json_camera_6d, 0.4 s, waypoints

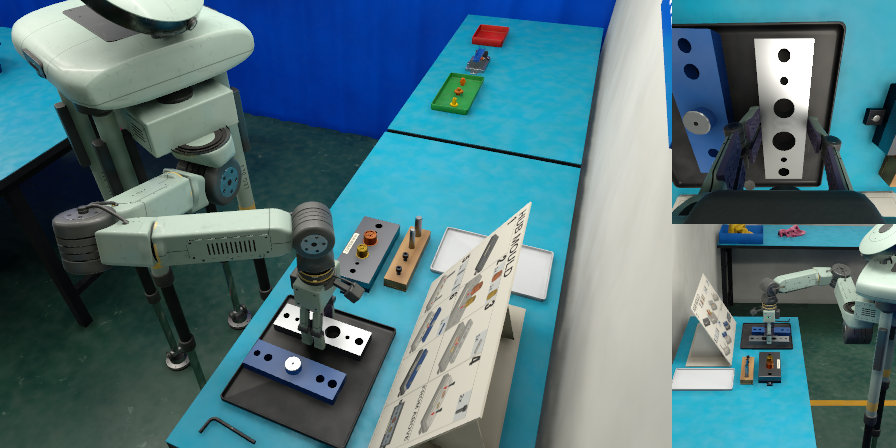R -28 195 983, 4 76 65, 43 -60 67, 56. Base. Camera 1620, -4 -76 -65
{"arm": {"position": [-0.028, 0.195, 0.983], "rotation": [-0.903, -0.253, 0.346, 0.427, -0.604, 0.673], "gripper": 0.056}, "base": [0.000, 0.000, 0.000]}

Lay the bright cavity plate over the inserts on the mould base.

{"arm": {"position": [-0.012, 0.127, 0.980], "rotation": [-0.987, -0.066, 0.144, 0.152, -0.647, 0.747], "gripper": 0.046}, "base": [0.000, 0.000, 0.000]}
